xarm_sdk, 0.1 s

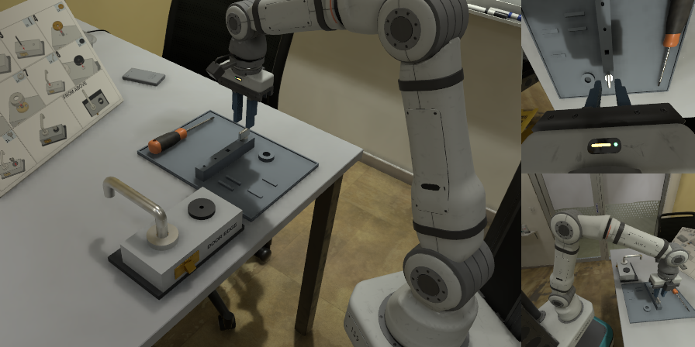R 269 -469 93, 1 1 -100, 55 -84 0, 24. Base. Camera 567 418 691, -28 -73 -62, -95 32 5
arm.set_servo_cartesian([268.8, -469.1, 92.6, 180.0, -0.5, 33.0])
arm.set_gripper_position(185)
base.move(0.0, 0.0, 0.0)

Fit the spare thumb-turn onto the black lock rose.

arm.set_servo_cartesian([266.4, -472.7, 90.5, 180.0, 0.0, 33.0])
base.move(0.1, 0.0, 0.0)
